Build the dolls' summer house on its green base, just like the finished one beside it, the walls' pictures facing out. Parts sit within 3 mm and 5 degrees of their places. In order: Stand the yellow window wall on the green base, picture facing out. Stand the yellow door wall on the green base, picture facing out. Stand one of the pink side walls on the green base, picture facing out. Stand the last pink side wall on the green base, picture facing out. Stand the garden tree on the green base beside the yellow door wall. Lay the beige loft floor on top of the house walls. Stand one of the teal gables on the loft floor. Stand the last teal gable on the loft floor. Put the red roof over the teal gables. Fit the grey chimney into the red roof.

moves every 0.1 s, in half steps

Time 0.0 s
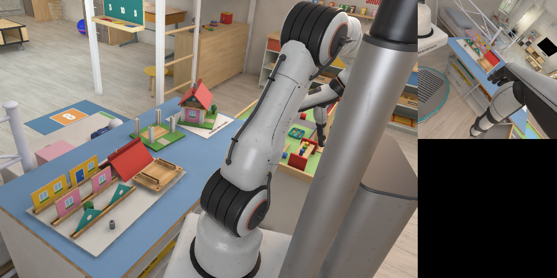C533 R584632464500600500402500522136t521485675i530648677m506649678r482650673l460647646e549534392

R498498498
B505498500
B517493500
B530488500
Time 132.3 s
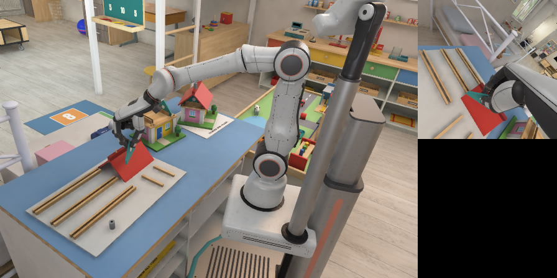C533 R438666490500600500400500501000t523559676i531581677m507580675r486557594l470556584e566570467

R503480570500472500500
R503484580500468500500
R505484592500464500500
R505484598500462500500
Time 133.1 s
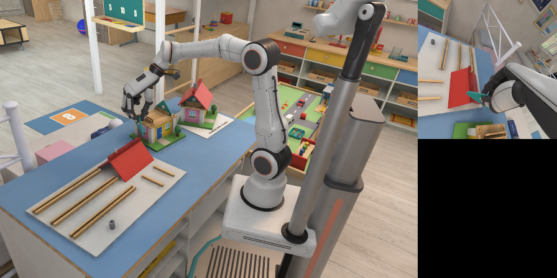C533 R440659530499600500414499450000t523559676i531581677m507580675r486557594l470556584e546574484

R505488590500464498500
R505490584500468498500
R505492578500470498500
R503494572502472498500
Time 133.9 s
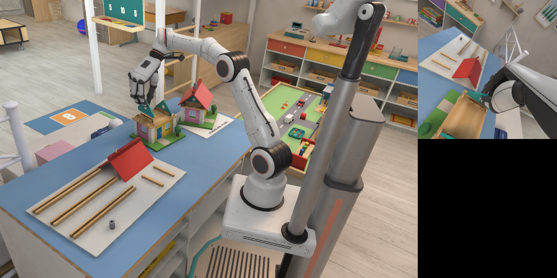C533 R442657559499600500440499420000t523559676i531581677m507580675r486557594l470556584e528593511

R502504512
R502504502500498498500
hold
hold
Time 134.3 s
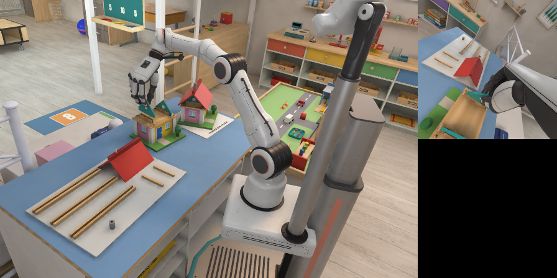C533 R442658560500600500441500419000t523559676i531581677m507580675r486557594l470556584e526596514

hold
hold
hold
R502498496
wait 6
R500500496
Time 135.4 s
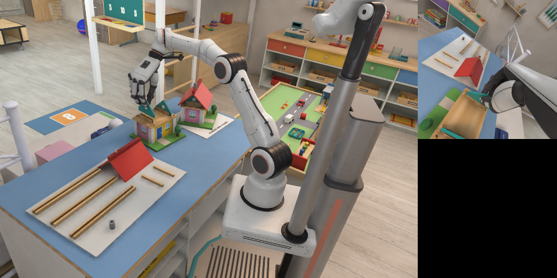C533 R442658560500600500441500419000t523559676i531581677m507580675r486557594l470556584e526596513

R498502494500498500500
R498506492
R500508494
R500506496498500500500
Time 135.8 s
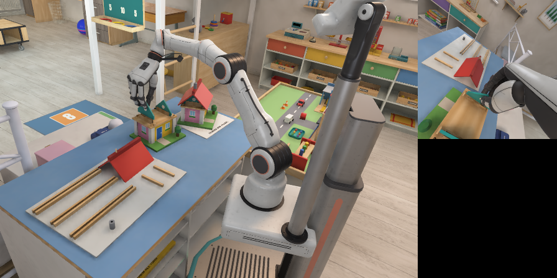C533 R441659559501600499442500419000t523559676i531581677m507580675r486557594l470556584e526596513

R502504498
R502508500
R502506498
R502508498
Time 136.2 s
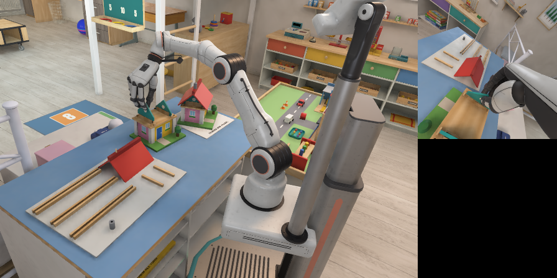C533 R441661559500600499442499419000t523559676i531581677m507580675r486557594l470556584e525596513

R502506498
R502508498
R502508498
R502508498
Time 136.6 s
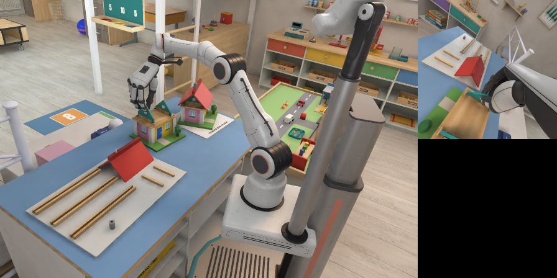C533 R441663558501600499442499419000t523559676i531581677m507580675r486557594l470556584e525596513

R502506498
R502506498
R502506498
R502504498
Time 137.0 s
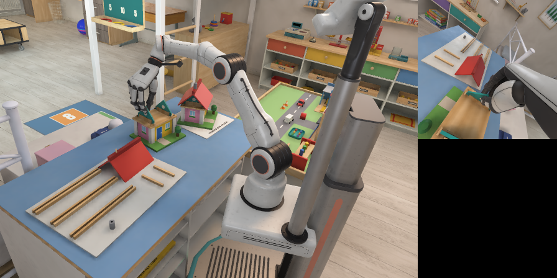C533 R441665558501600499442499419000t523559676i531581677m507580675r486557594l470556584e525596513

R502502498
hold
hold
R500500500t499505498i499493497m499495498
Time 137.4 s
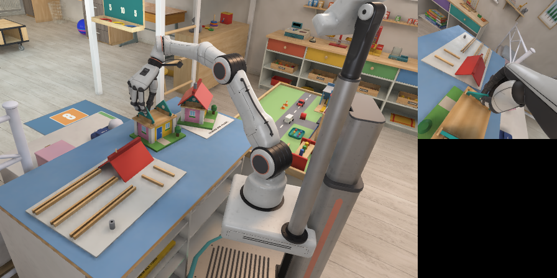C533 R441666558500600499442499419000t523559676i531581677m507580675r486557594l470556584e526596513

Rt500502499i500498499m500498499
Rt500501500i500501500m500501500
R502498498t500500499i500502500m501502500
R502496498i500502500m500503500
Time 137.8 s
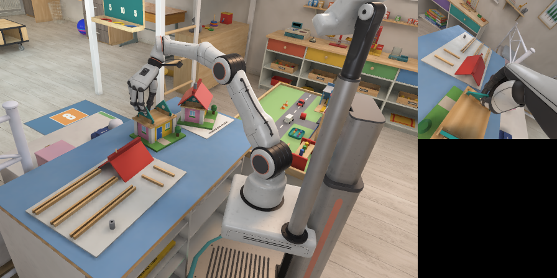C533 R441666559501600499442499419004t523556676i531582677m507581675r486557594l470556584e525596513

R502494498t500498500i500502500m500503500
R502486498t500493501i500506501m500506501
R502476498t499484501i501512501m501513502
R502462496500502500500t499485500i502511500m501512502
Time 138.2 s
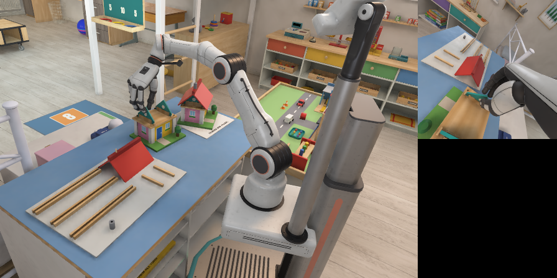C533 R441664558500600499442499419014t523551676i531587678m507586675r486557594l470556584e526596513

R500454492502506500500t499490500i502505500m501507502
R498460480502514500500m501501501
R494474468500522500500i501500500
R494488460500530500500
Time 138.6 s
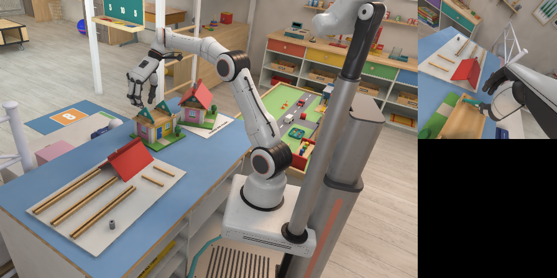C533 R440656555501600499434500425035t521538676i533594678m509595678r486557594l470556584e529591509

R494496454500534500500
R492498450500536502500
R492502452502534502500
R492508450502536502500
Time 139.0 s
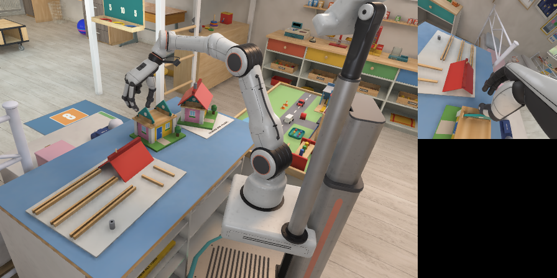C533 R438656545501600499417500445035t521538676i534595678m509595678r486557594l470556584e536581497

R492512450502536502500
R494514450502536502500
R494516450502536502500
R494516452502536502500
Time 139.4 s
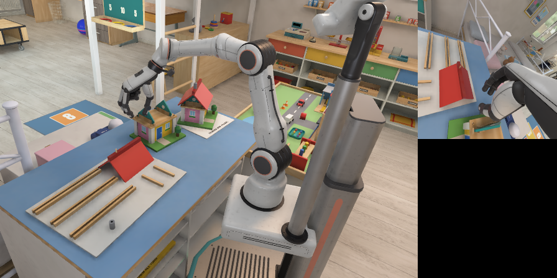C533 R436659535500600499405500469035t521538676i534595678m509595678r486557594l470556584e544575486

R492516452502536502500
R492516450502534500500
R492516450500534500500
R492516452502536500500
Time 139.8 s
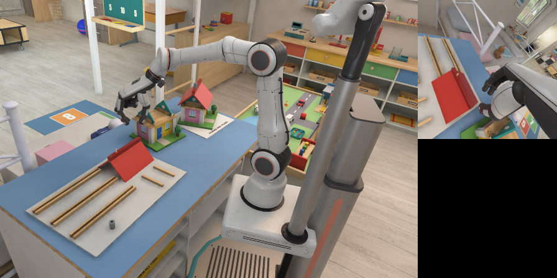C533 R434663525501600499400501492035t521538676i534595678m509595678r486557594l470556584e550572478

R492516452502536502500
R492514452502534502500
R492516454502534500500
R492516454502532500500
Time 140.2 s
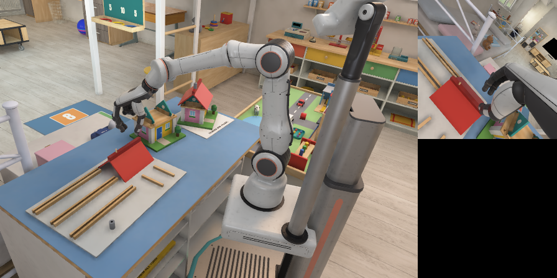C533 R432667514500600500403500523035t521538676i534595678m509595678r486557594l470556584e555571472

R492514456500530500500
R494514460500530500500
R494516466500526500500
R496516474500520500500
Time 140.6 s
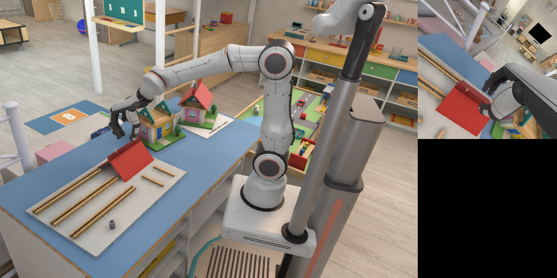C533 R430671506500600500410500544035t521538676i534595678m509595678r486557594l470556584e555570470

R498514486500512500500
R500508494
hold
hold
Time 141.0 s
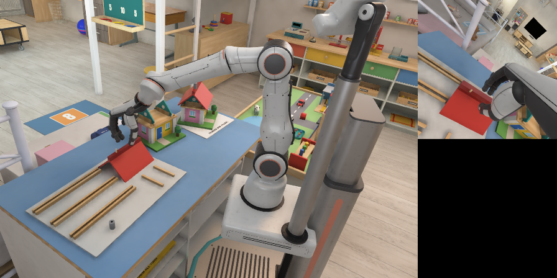C533 R430673504500600500413500548035t521538676i534595678m509595678r486557594l470556584e554571470

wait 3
R502500502
hold
R502500502
hold
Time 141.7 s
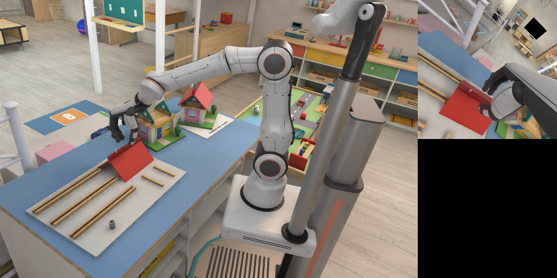C533 R430673504500600500412500548035t521538676i534595678m509595678r486557594l470556584e554571470

hold
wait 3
R500504500
R500512502
R500524502
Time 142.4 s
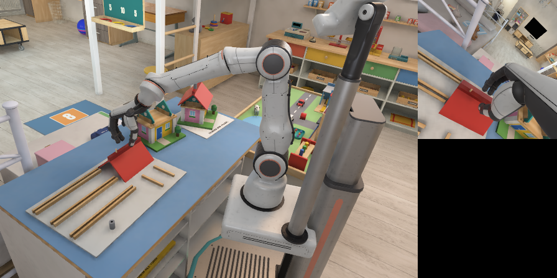C533 R429675504500600500412500548035t521538676i534595678m509595678r486557594l470556584e554571470

R502532502
R502532500
R502528500
R502518500
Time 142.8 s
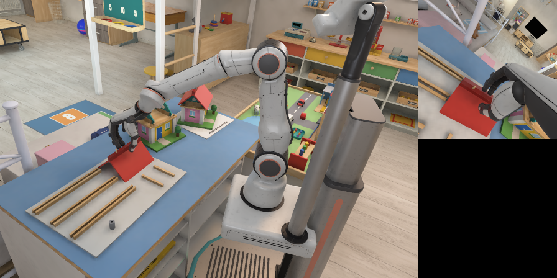C533 R429681504501600500412501548035t521538676i534595678m509595678r486557594l470556584e551571471

R502510500
hold
hold
hold
Rt500509501i498495501m497494501
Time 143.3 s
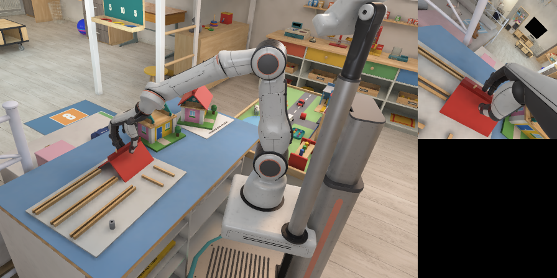C533 R429683504500600500412500548035t522539676i534595678m509595678r486557594l470556584e550571471

Rt500510500i498495500m498492498
Rt501512500i498494500m498491498
Rt502515498i499493499m499491497
Rt502515498i499493499m499492498
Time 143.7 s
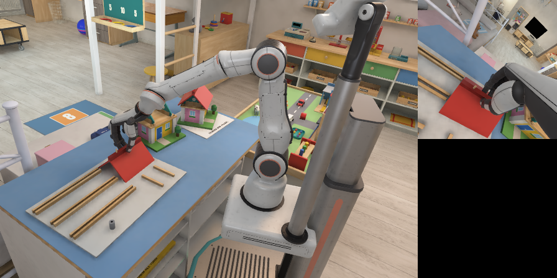C533 R429683504500600500412500548011t523554677i531586678m505585676r486557594l470556584e550571471

Rt502513497i499492498m500491497
Rt503520494i499491498m500491496
Rt502521493i499491497m500490495
Rt501521493
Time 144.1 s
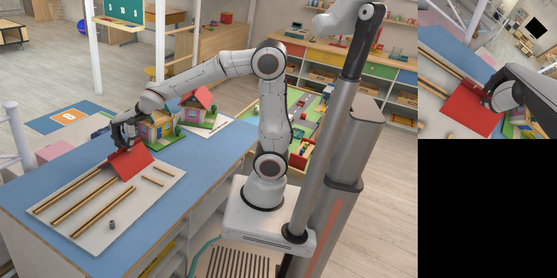C533 R429683504500600500412500548008t523555677i531585678m504584676r486557594l470556584e550571471

Rt501522492
Rt500523492m501491496
Rt500524491
hold
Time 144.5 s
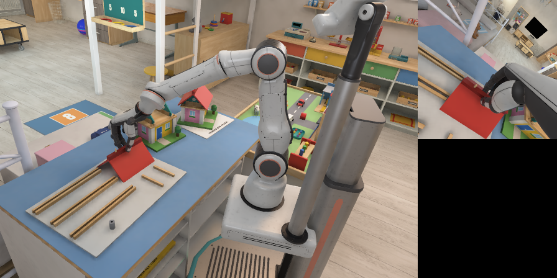C533 R429683504500600500412500548008t523556677i530586678m504585676r486557594l470556584e550571471

R502490502
R502476502
R504454510
R506434522500502502500
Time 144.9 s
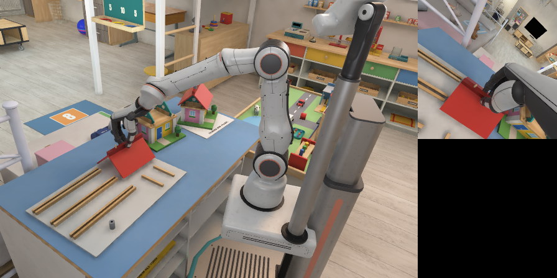C533 R430676506500600500413500548008t523556677i530586678m504585676r486557594l470556584e552571470

R512416536
R516408546500502500500
R517404554
R519404558500504498500
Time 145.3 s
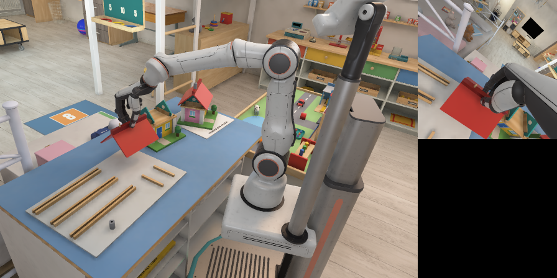C533 R433657516499600500413500550008t523556677i530586678m504585676r486557594l470556584e559570470

R519406560
R519412560
R523428570500504500500
R527446580
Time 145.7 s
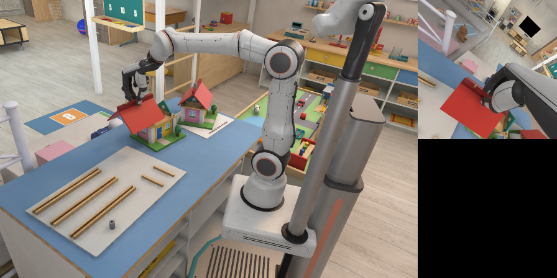C533 R438640530499600499415500552008t523556677i530587678m504585676r486557594l470556584e561570470

R531472592502504498500
R533488600502506498500
R535496604500506500500
R537498604500506500500
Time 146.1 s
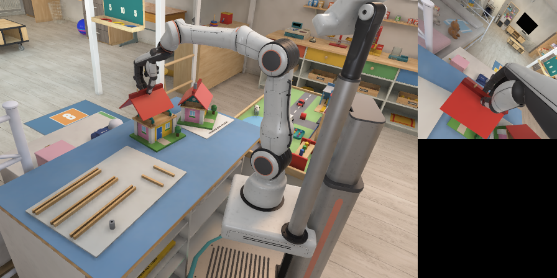C533 R445637552500600499416501555008t523556677i530587678m504585676r486557594l470556584e558570474

R533508592502506500500
R527518578
R519536554502502500500
R512548532502502500500
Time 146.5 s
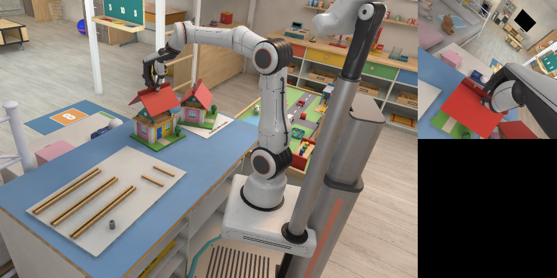C533 R451643567500600499418501557008t523556677i530587678m504585676r486557594l470556584e554572480

R506550512502502500500
R502538500
R502524496
R502512498
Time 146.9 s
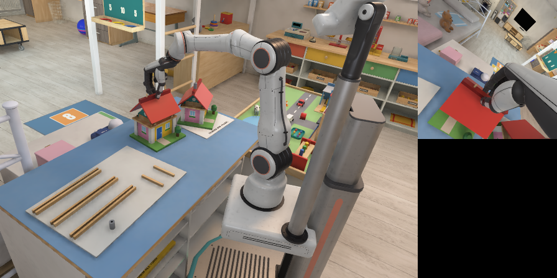C533 R451651568500600499418501557008t523556677i530587678m504585676r486557594l470556584e553572481

hold
hold
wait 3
R502498496
hold
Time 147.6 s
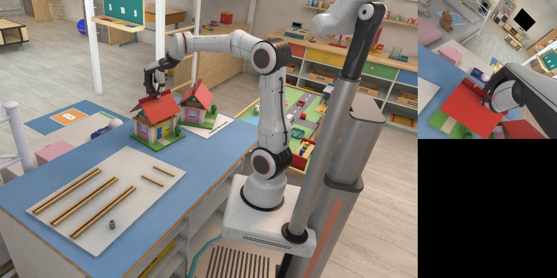C533 R451652568500600500418500557008t523556677i530587678m504585676r486557594l470556584e553572481

hold
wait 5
R502504500500498502500
R504508500500496504500
R504508500
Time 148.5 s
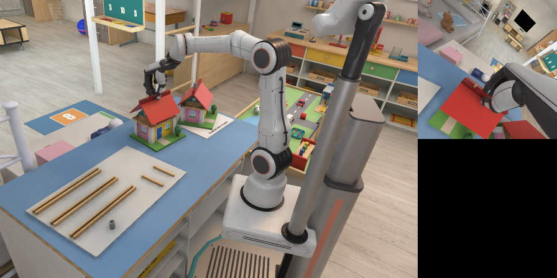C533 R451653568499600500417499556008t523556677i530587678m504585676r486557594l470556584e553572481

R504504500
R502506498
R502506498
R500506498
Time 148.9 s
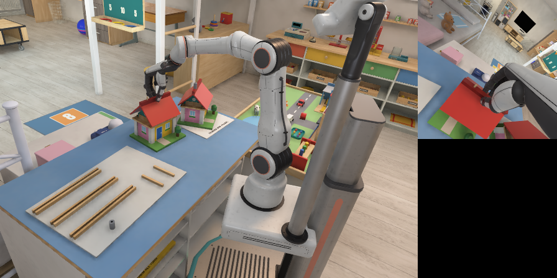C533 R451655568499600500417499556008t523556677i530587678m504585676r486557594l470556584e553572481

R502506500
R502508498
R502506498
R500506498
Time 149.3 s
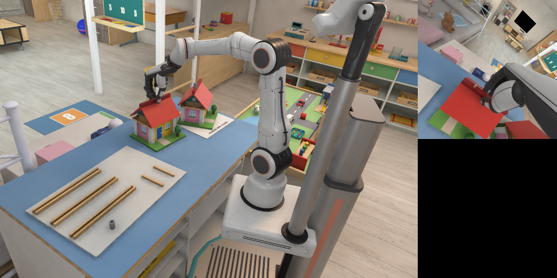C533 R451657568499600500417499556008t523556677i530587678m504585676r486557594l470556584e553572482

R502504500
R502502500
hold
R502498498
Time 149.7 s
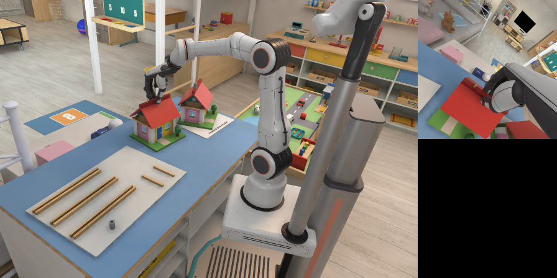C533 R451658568498600500417499556008t523556677i530587678m504585676r486557594l470556584e553572482

hold
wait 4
Rt499505498i500494498m501495498
R502500498t500501500i500499500m500499500
Rt500499500i500501500m500501500
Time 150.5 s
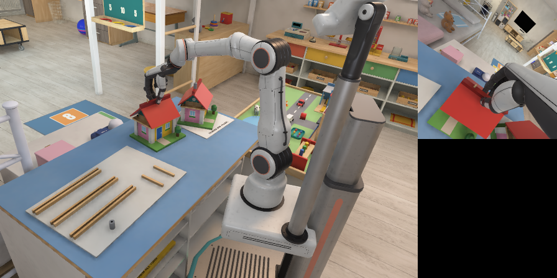C533 R451658568498600500417499556010t523555677i531587678m504585676r486557594l470556584e553572482

R502498498i500502500m499502500
Rt500499500i500502500m500502500
R502494500t500498500i500502500m500502500
R502486500t499488500i500508500m501509501
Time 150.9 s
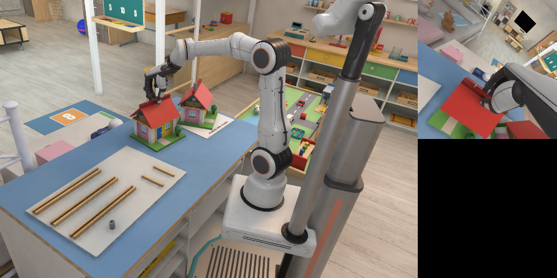C533 R451657568499600500417499556014t523553677i531590678m504588677r486557594l470556584e553572482

R500474496t499485500i502512500m502514501
R498458484500494502500i502508500m504510501
R498450466500488500500i502501500m503502500
R497458440500482500500i501496500m502497500
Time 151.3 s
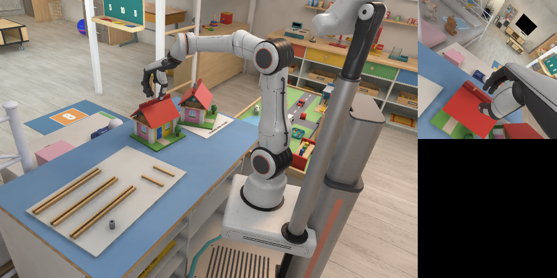C533 R451651566498600500416498554040t522539677i532600678m507600678r486557594l470556584e555571479

R495472416500474500500t500499500i501495500m501496500
R493492400500468500500m501497500
R493510396500466500500
R493524396498466500500m500499500
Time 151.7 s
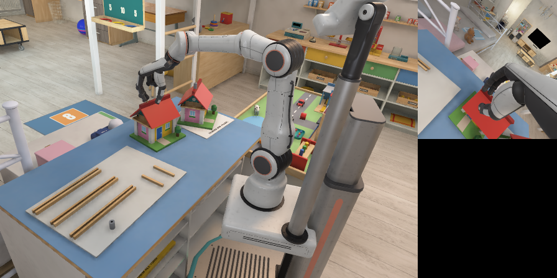C533 R449647545498600501405498533036t521538677i534595678m509596678r486557594l470556584e561570472

R493530394496466500500
R493532396498468498500
R493532398498468500500
R493532396498466500500
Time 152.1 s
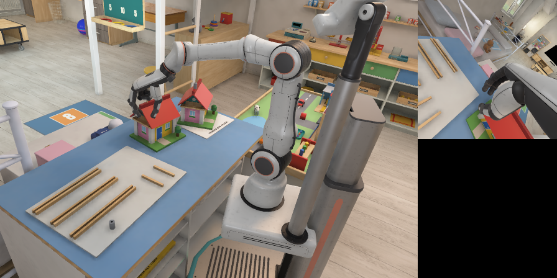C533 R447654522499600501400499509036t521538677i534595678m509595678r486557594l470556584e565570468

R493532396496466500500
R491534394496466500500
R493534396496466500500
R493534396498466500500
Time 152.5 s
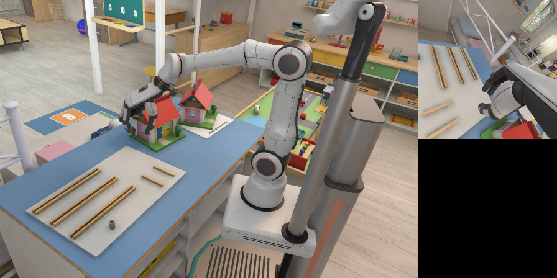C533 R445660503499600500401499486036t521538677i534595678m509595678r486557594l470556584e567570467

R493532398498468500500
R493534398498468500500
R493532398496468500500
R493534398496466500500
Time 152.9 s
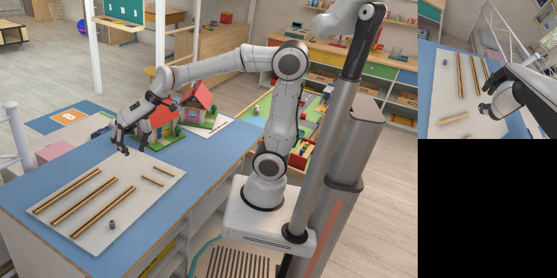C533 R443667480499600501407500462036t521538677i534595678m509595678r486557594l470556584e564570468

R493534398498466500500
R493534396498468500500
R493532396498468500500
R493532400496468500500
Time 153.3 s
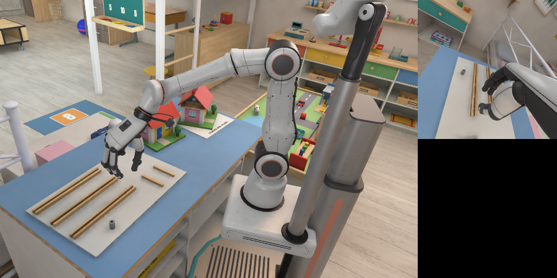C533 R441675455500600501421501438036t521538677i534595678m509595678r486557594l470556584e558570468

R493532398496466502500
R493532398496466502500
R493532400498468500500
R493532410498472500500
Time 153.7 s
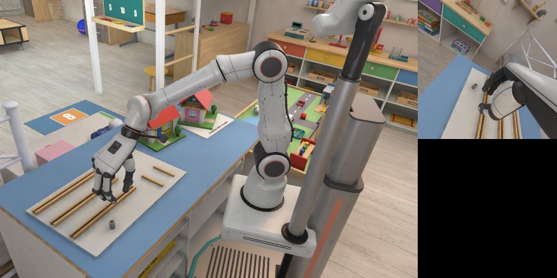C533 R439682433500600501439501421036t521538677i534595678m509595678r486557594l470556584e547572466

R497532424496476500500
R498526450496484502500
R498518476498492502500
R500508492
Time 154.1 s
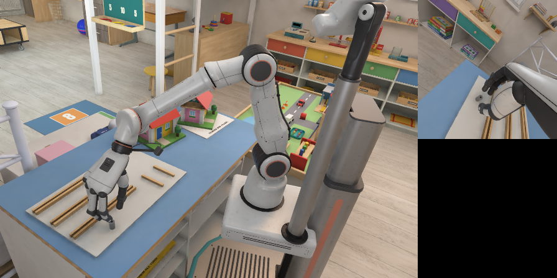C533 R438688421500600501450501413036t521538677i534595678m509595678r486557594l470556584e540574463

hold
hold
hold
hold
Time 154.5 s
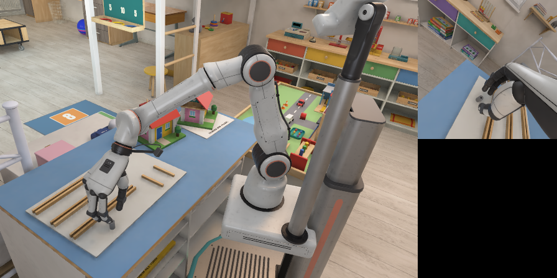C533 R438688421500600500450500413036t521538677i534595678m509595678r486557594l470556584e539574463

hold
R502498502
R502498504
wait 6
R502504500
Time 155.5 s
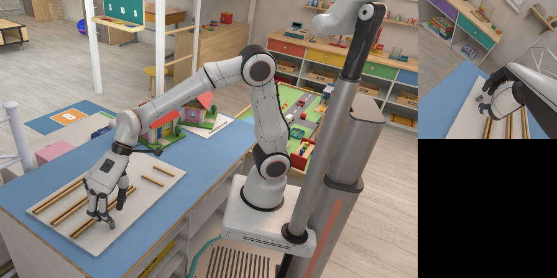C533 R438688421500600500450500413036t521538677i534595678m509595678r486557594l470556584e539574463

R504512498
R504526496
R504534498
R504536498
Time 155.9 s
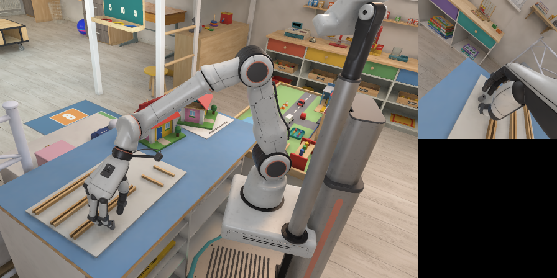C533 R438693421500600500450500413036t521538677i534595678m509595678r486557594l470556584e537575463

R502530500
R502520500
R502510502
R502502502
